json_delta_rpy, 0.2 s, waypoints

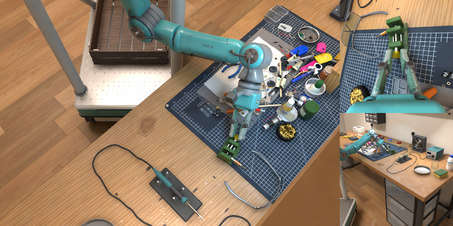R 784 439 33, 72 -16 -67, -51 -78 -36, 16. Camera 1132 247 858, -45 -1 -89, -1 100 -1

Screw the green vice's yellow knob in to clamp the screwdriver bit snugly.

{"arm": {"position": {"x": -1.6, "y": -2.9, "z": -1.4}, "rotation": {"roll": 7.3, "pitch": -4.4, "yaw": -0.6}, "grip": 0.33}}
